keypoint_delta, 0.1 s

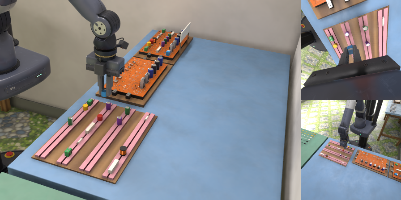R -109 597 1023, -1 100 0, 94 1 -34, 15. Base. Camera 696, 3 52 85, 100 -6 0

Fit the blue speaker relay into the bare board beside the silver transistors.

R533500543514499496487499506
